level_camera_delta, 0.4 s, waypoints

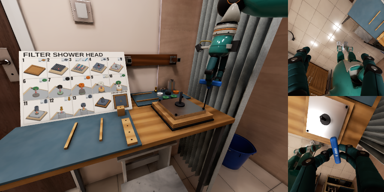R 250 93 377, -2 100 0, 77 2 64, 10, tips 0 -14 145, 12 12 146, -12 15 146. L -298 -136 -91, 0 100 0, 62 0 78, 126, tips 0 75 145, 12 -74 147, -12 -74 147. Base. Head -52 22. Camera 252, 0 37 93, 100 0 0

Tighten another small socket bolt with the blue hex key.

R498499501502391500490t500519491i500488495m500479490 L500500500500500500500 B500500500
